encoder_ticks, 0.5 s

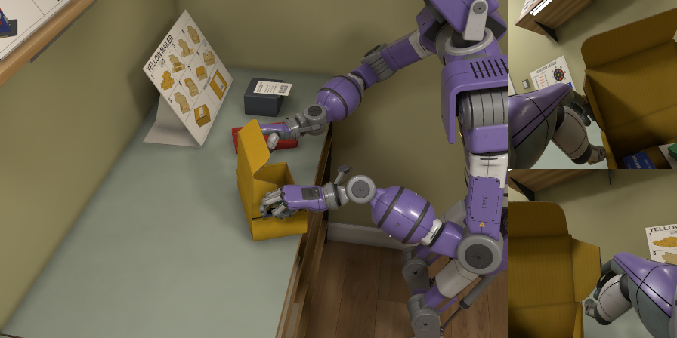R joints 57 41 -66 96 -46 -24 138, 580 -53 909, 48 66 -57, 83 -15 53, 14, tips 16 41 120, 22 76 125, 6 64 122, -10 40 64. L joints 14 21 -15 124 -24 -45 58, 501 178 919, 64 -12 -76, -76 -29 -59, 41, tips 14 -17 124, 24 -73 125, 6 -73 125, -10 -40 66. Torso joints 462. Base. Camera 419 1296 1921, 9 -79 -61, -100 -8 -4
2701,2517,1292,3145,1524,1773,3622,14,16,41,120,22,76,125,6,64,122,-10,40,64,2202,2287,1878,3464,1775,1540,2712,41,14,-17,124,24,-73,125,6,-73,125,-10,-40,66,462,0,0,2048

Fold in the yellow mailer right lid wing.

2719,2518,1238,3176,1506,1695,3538,34,15,19,125,24,68,126,7,69,125,-10,40,66,2202,2281,1878,3455,1768,1548,2716,38,18,-19,125,24,-73,125,6,-73,125,-10,-40,66,463,0,0,2048
